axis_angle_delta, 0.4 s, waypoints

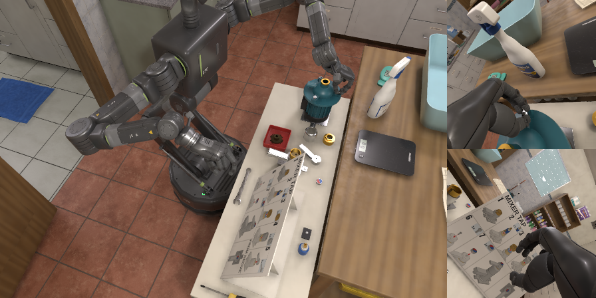R 386 -392 1072, 43 -20 -88, 86 41 32, 35, tips 15 22 125, 24 72 126, 6 72 125, -10 40 66, -21 39 60. L 562 227 973, 0 0 -100, -75 -66 0, 6, tips 16 -36 124, 24 -54 125, 7 -59 125, -10 -41 60, -22 -40 54. Base. Camera 708 -831 1976, -33 46 -82, 85 53 -4

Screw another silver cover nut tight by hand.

right position: 0.0 0.0 0.0; rotation: -0.89 0.12 -0.44 0.1; gripper: 3.6; thumb: 0.0 0.0 0.0; index: 0.0 0.0 0.0; middle: 0.0 -0.1 0.0; ring: 0.0 0.0 0.0; little: 0.0 0.0 0.0
left position: -0.1 0.1 0.0; rotation: 0.00 0.00 -1.00 51.1; gripper: 0.0; thumb: -0.1 -0.5 -0.1; index: -0.1 0.3 -0.1; middle: 0.0 0.2 -0.1; ring: 0.0 -0.1 -0.1; little: 0.0 0.0 -0.1
base: 0.0 0.0 0.0
